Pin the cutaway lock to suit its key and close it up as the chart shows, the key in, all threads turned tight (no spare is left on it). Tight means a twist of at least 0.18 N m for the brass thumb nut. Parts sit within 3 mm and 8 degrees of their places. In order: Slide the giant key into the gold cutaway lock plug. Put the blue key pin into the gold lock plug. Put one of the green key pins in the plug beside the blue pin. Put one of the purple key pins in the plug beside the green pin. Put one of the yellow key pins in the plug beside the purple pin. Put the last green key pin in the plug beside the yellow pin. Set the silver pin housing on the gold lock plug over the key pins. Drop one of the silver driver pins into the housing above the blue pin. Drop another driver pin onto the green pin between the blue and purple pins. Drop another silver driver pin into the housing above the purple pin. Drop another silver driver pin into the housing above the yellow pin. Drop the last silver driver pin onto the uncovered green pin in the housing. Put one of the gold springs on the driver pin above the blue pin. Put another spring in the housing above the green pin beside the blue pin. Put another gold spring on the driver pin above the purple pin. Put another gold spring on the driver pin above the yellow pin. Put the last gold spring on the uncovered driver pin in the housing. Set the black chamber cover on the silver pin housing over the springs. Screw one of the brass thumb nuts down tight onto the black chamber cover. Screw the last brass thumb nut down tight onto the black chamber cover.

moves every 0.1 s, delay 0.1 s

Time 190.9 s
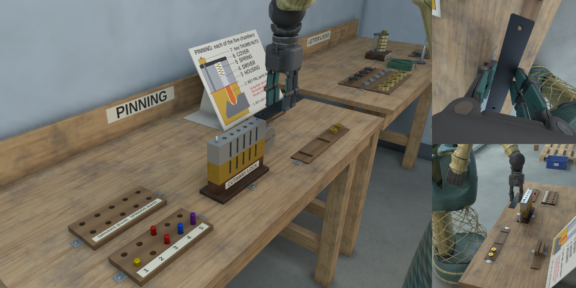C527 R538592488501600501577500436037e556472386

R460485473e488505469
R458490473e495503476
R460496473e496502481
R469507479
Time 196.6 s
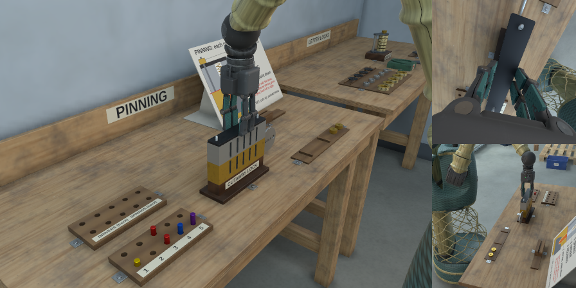C527 R511601468499600500577500436037e545477374

hold
hold
R500500500500500500512
hold
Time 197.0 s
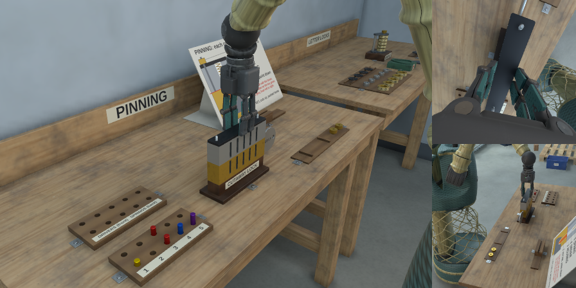C527 R511600468499600500577500436038e545477374

hold
hold
R500499499
R500493499
R501484500501500499496
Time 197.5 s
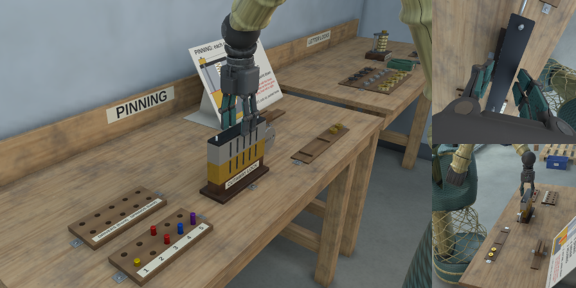C527 R511600468499600499577500436050e545477374

R508477506
R518476514e512494502
R528484523e513493513
R536495529e514494524
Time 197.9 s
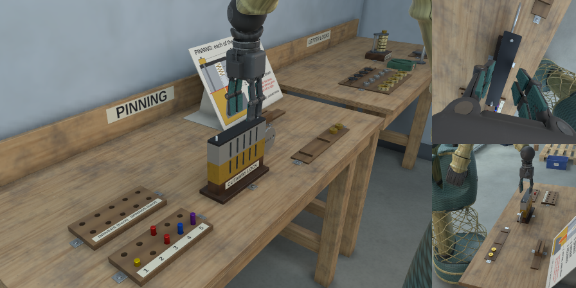C527 R517591473500600500577500436046e549475372

R539504531e514495530
R539509532e513496533
R539511531e513498534
R538512531e513499534
